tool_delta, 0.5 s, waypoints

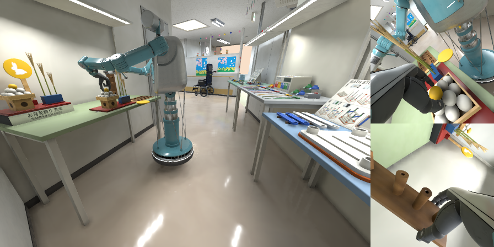R -816 12 1551, -69 13 72, -72 -1 -69, 74, tips 15 2 125, 21 91 126, 4 92 125. L -647 133 1122, 0 100 0, -35 0 -94, 26, tips 15 -18 124, 15 -75 125, 6 -43 73. Base. Camera 1036, -1 37 93, 100 1 0

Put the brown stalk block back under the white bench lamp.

R499499499500500500485t500524499i499485500m500491499 L500499450500500500501t500500500i500500500m500500500 B500500500
